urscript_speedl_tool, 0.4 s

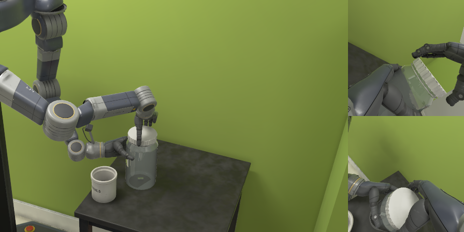R -51 976 1497, 0 100 -1, 5 1 100, 96, tips 16 -20 119, 21 114 120, 4 114 121, -12 114 117, -28 109 99. L -53 1050 1497, 88 -1 -48, -48 0 -88, 96, tips 16 10 122, 22 -113 119, 5 -112 121, -11 -113 118, -27 -110 99. Camera 1934, 4 51 86, 100 -7 0

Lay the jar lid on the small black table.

speedl(in_tool([0.000, 0.005, 0.000, -0.01, 0.01, 1.51]), a=5) # right
rq_move(0) # right
set_thumb([0.000, 0.000, 0.000]) # right
set_index([0.000, 0.000, 0.000]) # right
set_middle([0.000, 0.000, 0.000]) # right
set_ring([0.000, 0.000, 0.000]) # right
set_little([-0.001, 0.001, -0.002]) # right
speedl(in_tool([0.000, 0.001, 0.000, 0.00, 0.00, 0.00]), a=5) # left
rq_move(7) # left
set_thumb([0.000, 0.000, 0.000]) # left
set_index([0.000, 0.000, 0.000]) # left
set_middle([0.000, 0.000, 0.000]) # left
set_ring([0.000, 0.000, 0.000]) # left
set_little([0.000, 0.000, 0.000]) # left
